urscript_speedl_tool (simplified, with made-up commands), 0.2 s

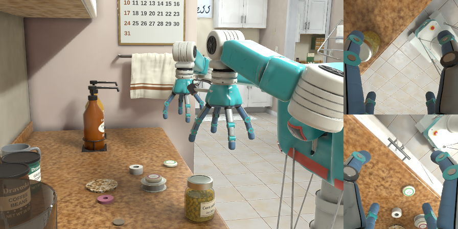R 44 253 1221, 1 100 0, 16 0 -99, 113, tips 0 -63 124, 63 0 124, 0 63 124, -63 0 124. L 122 226 841, 0 100 0, -16 0 99, 126, tips 0 73 123, 73 0 123, 0 -73 123, -73 0 123. Camera 395, 0 20 98, 100 -1 0

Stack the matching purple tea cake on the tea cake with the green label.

right: speedl(in_tool([-0.072, 0.146, 0.016, 0.00, 0.00, 0.00]), a=5)
right: rq_move(57)
right: set_thumb([0.000, 0.020, -0.003])
right: set_index([-0.035, 0.000, -0.003])
right: set_middle([0.000, -0.035, -0.003])
right: set_ring([0.035, 0.000, -0.003])
left: speedl(in_tool([0.000, 0.000, 0.000, 0.00, 0.00, 0.00]), a=5)
left: rq_move(0)
left: set_thumb([0.000, 0.000, 0.000])
left: set_index([0.000, 0.000, 0.000])
left: set_middle([0.000, 0.000, 0.000])
left: set_ring([0.000, 0.000, 0.000])
